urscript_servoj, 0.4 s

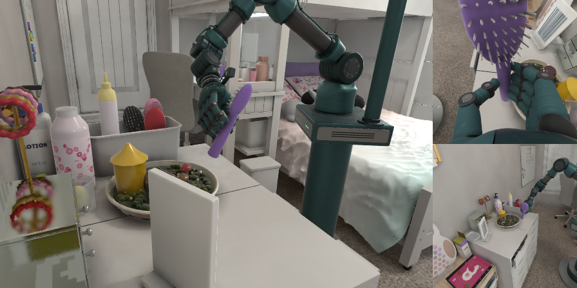R joints -20 51 96 -59 18 8, 477 460 151, -27 76 -58, 82 50 27, 18, tips 0 -19 143, 35 16 146, 12 18 147, -12 16 146, -35 13 146. Camera 471 1233 384, 3 -94 -35, -100 -4 3
servoj([-0.3559, 0.8929, 1.6735, -1.0224, 0.3140, 0.1482])
rq_move(219)
set_thumb([0.000, -0.019, 0.143])
set_index([0.035, 0.016, 0.146])
set_middle([0.012, 0.018, 0.147])
set_ring([-0.012, 0.016, 0.146])
set_little([-0.035, 0.013, 0.146])

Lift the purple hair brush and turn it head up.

servoj([-0.2084, 0.9595, 1.7349, -1.1546, 0.2461, 0.2720])
rq_move(248)
set_thumb([0.000, -0.003, 0.137])
set_index([0.035, 0.009, 0.144])
set_middle([0.012, 0.009, 0.144])
set_ring([-0.012, 0.008, 0.143])
set_little([-0.035, 0.010, 0.145])
